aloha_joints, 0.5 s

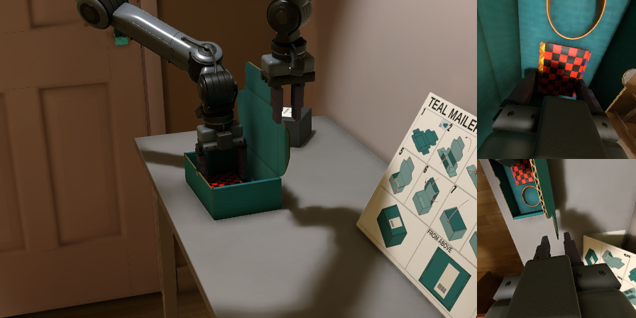R joints 60 35 -82 88 -74 -20 46, 462 -164 223, 0 11 -99, 100 1 0, 30. L joints 20 9 -53 62 -42 -59 -1, 383 45 25, 3 -1 -100, -100 -1 -3, 82. Torso joints 729. Base. Camera -63 -1580 706, 27 90 -36, 95 -30 -4
[0.356, 0.156, -0.929, 1.079, -0.732, -1.030, -0.012, 0.87, 1.039, 0.618, -1.435, 1.545, -1.283, -0.349, 0.808, 0.32, 0.729, 0.000, 0.000, 0.000]

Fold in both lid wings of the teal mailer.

[0.289, 0.174, -0.765, 1.283, -0.954, -1.184, 0.095, 0.87, 1.038, 0.618, -1.435, 1.545, -1.283, -0.349, 0.809, 0.32, 0.729, 0.000, 0.000, 0.000]
